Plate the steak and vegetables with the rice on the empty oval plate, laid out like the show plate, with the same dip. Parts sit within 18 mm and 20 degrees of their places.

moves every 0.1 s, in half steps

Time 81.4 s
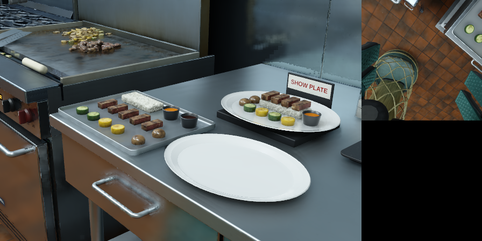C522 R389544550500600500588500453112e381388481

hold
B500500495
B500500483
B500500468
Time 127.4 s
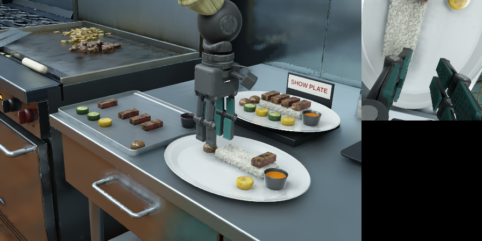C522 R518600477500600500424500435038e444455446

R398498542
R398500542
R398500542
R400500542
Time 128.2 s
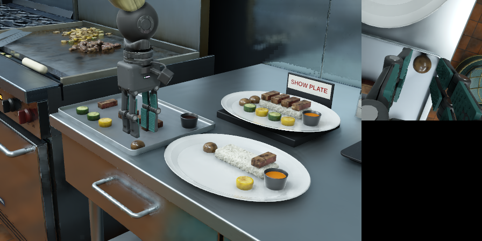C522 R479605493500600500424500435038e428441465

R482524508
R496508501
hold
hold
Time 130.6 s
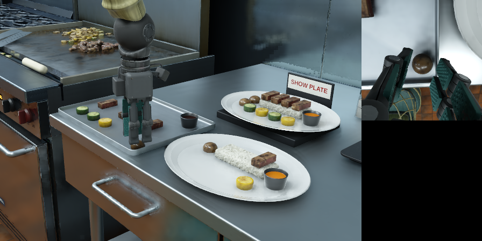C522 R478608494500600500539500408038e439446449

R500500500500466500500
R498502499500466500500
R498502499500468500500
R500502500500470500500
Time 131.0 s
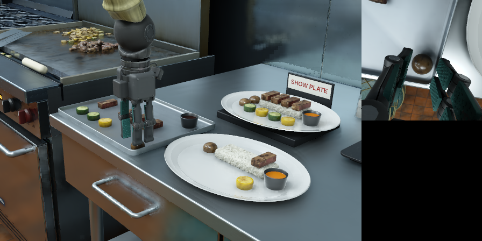C522 R478609494500600500561500420038e441447446

R499508502500480500500
R497514503
R494512509
R492504516
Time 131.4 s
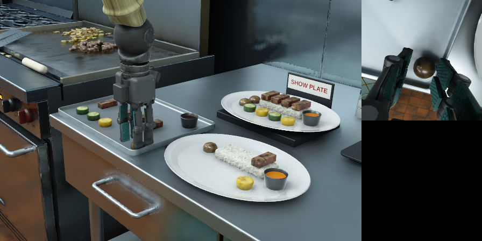C522 R478611495500600500565500424038e442449446

R489500518
R489500518
R489500518
R491500518500500500506
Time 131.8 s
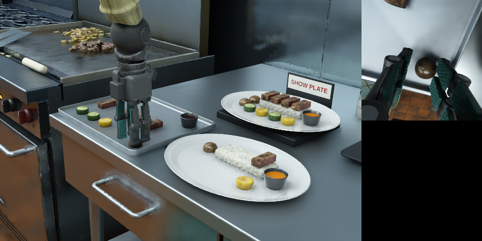C522 R475611499500600500565500424038e441449449

R493500511
hold
hold
hold
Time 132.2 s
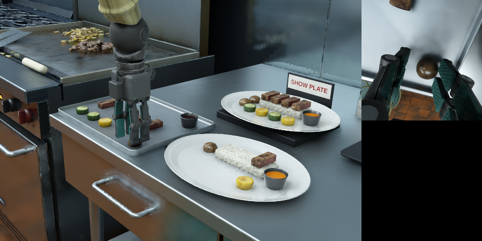C522 R475611500500600500565500424045e440449450

hold
hold
R503502495
R509504490
R506508491
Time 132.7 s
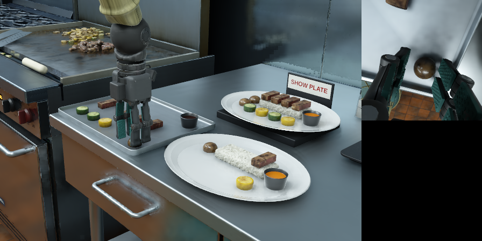C522 R476612499500600500565500424045e441450449

R503510497
R500508500
R498504501
hold
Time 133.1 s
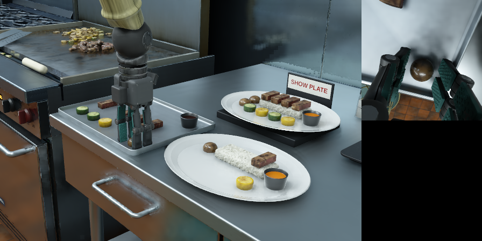C522 R476614498500600500565500424045e441451450

R498500499500500500485
hold
hold
hold
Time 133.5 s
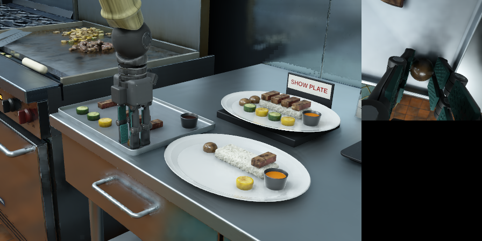C522 R476614498500600500565500424032e441451450

hold
hold
R500482500e498486491
R502464499e495474486
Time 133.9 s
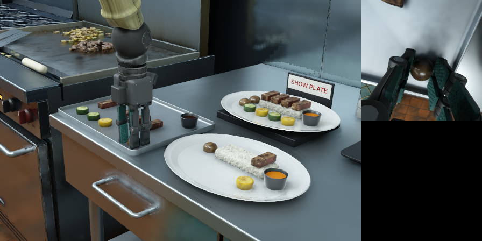C522 R476612498500600500565500424031e441450449

R516452494500504500500e498470475
R535450486500506500500e505476464
R560462476500508500500e513492456
R576478470500510500500e520508454
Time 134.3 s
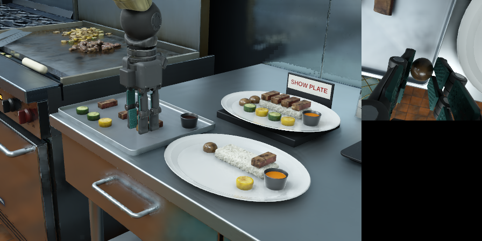C522 R484603495500600500562500422031e442446442

R583490466500512500500e526522457
R585496468500512500500e524528463
R581504467500512500500e524538469
R574510470498510499500e521538474
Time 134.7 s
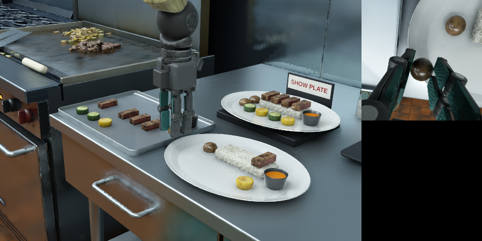C522 R502602487499600500555501416031e447452433

R555514479501508498500
R535520486501506498500
R514514493
hold
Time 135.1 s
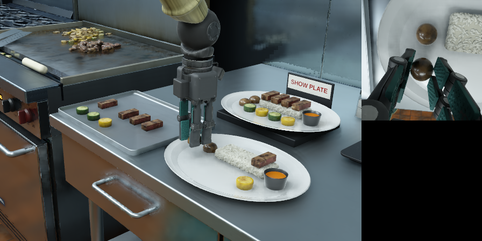C522 R511606484500600500551500414031e450458430

hold
hold
hold
R499516502
